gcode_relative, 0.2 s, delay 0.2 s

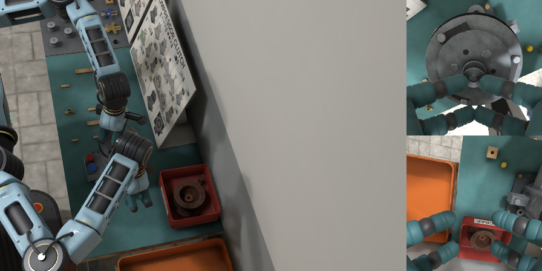R 369 -315 237, 0 0 -100, -9 100 0, 32, tips 19 -24 109, 19 24 109, -19 24 110, -19 -24 109. L 384 -101 193, 0 0 -100, -57 -82 0, 10, tips 19 12 109, 19 -13 110, -19 -6 108, -19 7 108. Base. Camera 135 -960 1553, 30 48 -82, 93 -35 13

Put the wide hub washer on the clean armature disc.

T1 G91 G1 X0.0 Y0.0 Z0.0 A0.0 B0.0 C0.0 S32.5
T2 G91 G1 X-0.2 Y0.3 Z-1.1 A0.0 B0.0 C0.0 S0.0
